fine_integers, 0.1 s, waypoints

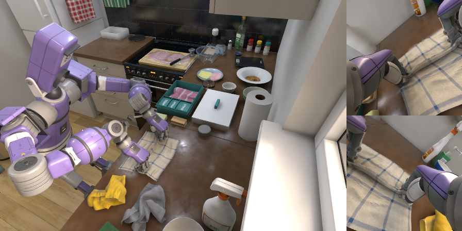R 547 -92 14, 1 0 -100, 99 -16 1, 0, tips 16 34 124, 21 47 125, 4 46 125, -12 47 122. L 568 75 15, 2 -1 -100, -98 17 -2, 0, tips 14 -37 125, 22 -50 125, 5 -48 125, -13 -47 122. Base. Camera 854 -534 754, -25 71 -66, 96 29 -5
54666,-9181,1440,23803,20343,109,0,1587,3420,12361,2095,4697,12453,430,4579,12452,-1208,4733,12181,56809,7518,1521,-20121,24001,-282,0,1437,-3724,12456,2181,-4954,12545,505,-4789,12506,-1256,-4699,12197,0,0,0

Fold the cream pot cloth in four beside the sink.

54751,-9324,3216,23800,20343,107,0,1956,7052,10528,1751,2458,11236,528,3555,11818,-1207,4802,12179,56884,7729,3195,-20129,24002,-234,2,2080,-7701,10252,1779,-2477,11211,498,-3637,11845,-1256,-4692,12197,19,-11,0
